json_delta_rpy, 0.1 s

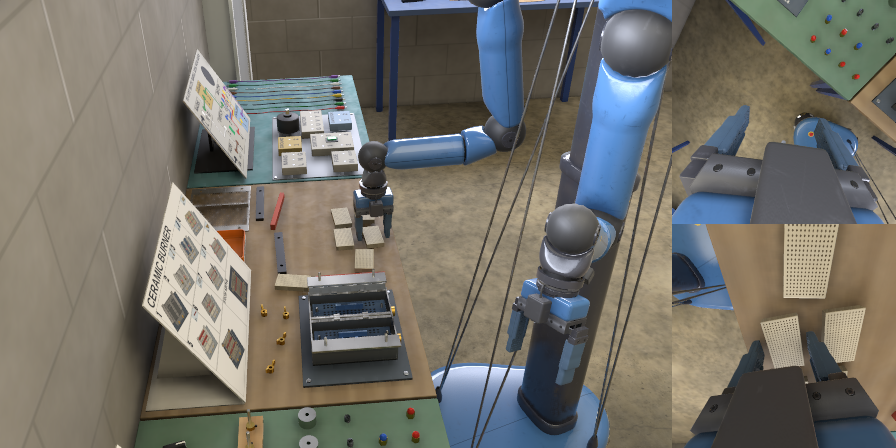R 306 -292 839, 0 0 -100, 97 -24 0, 62. L 349 416 1051, 23 18 -96, 18 -97 -14, 94. Base. Camera 932 1017 1841, -31 -77 -56, -92 39 -2

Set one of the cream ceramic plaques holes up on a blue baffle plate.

{"right": {"grip": 0.24}}
